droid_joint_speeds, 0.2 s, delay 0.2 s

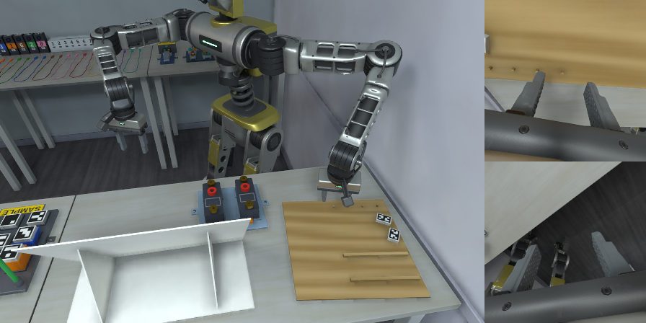R joints 89 16 -99 90 -91 81 -139, 440 -20 161, 0 0 -100, 55 -84 0, 68. L joints 81 123 -115 110 87 -73 22, 87 530 82, -24 -11 -96, 57 -82 -5, 52. Torso joints 470. Base. Camera 726 843 772, -51 -58 -63, -74 67 -2

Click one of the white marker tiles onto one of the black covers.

[0.00, 0.00, 0.00, -0.01, 0.00, 0.00, -0.01, 0.38, 0.13, -0.26, -0.27, -1.12, 0.25, -0.10, -1.26, 0.53, -0.001, 0.000, 0.000, 0.00]
